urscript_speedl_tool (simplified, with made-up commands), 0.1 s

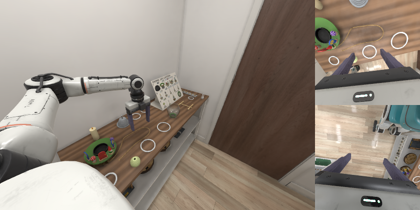R 378 212 -112, 0 100 0, -77 0 64, 128. L -100 428 475, 1 100 0, 73 0 69, 100. Base. Head 40 32. Camera 590, 0 53 85, 100 0 0

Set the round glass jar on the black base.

right: speedl(in_tool([0.000, 0.000, 0.000, 0.00, 0.00, 0.00]), a=5)
right: rq_move(0)
left: speedl(in_tool([0.000, 0.000, 0.000, 0.00, 0.00, 0.00]), a=5)
left: rq_move(56)
set_base([0.139, 0.000, 0.01])
set_head([0.00, 0.00])
